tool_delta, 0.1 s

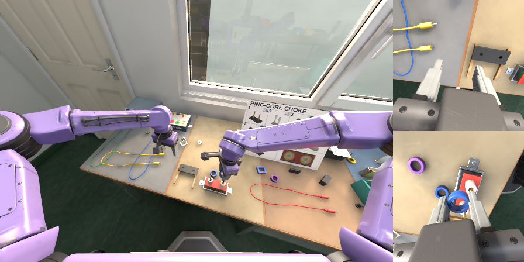R 117 536 252, 0 100 1, 14 1 -99, 35. L -128 513 350, 1 100 0, 96 -1 -28, 52. Base. Head 0 47. Camera 1397, 0 73 68, 100 0 0

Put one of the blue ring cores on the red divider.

R497525525499500500465 L500498500500500499500 E501500
